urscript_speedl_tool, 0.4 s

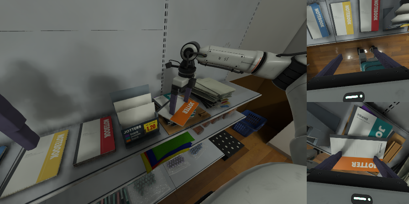R 137 330 419, 0 100 0, 68 0 74, 128. L -270 154 68, 0 100 0, 88 0 47, 128. Base. Head -28 36. Camera 417, 0 59 81, 100 0 0

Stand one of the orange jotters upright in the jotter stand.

speedl(in_tool([-0.047, -0.026, 0.001, 0.01, 0.00, 1.10]), a=5) # right
rq_move(0) # right
speedl(in_tool([0.000, 0.000, 0.000, 0.00, 0.00, 0.00]), a=5) # left
rq_move(0) # left
set_base([0.000, 0.000, 0.000])
set_head([0.00, 0.00])
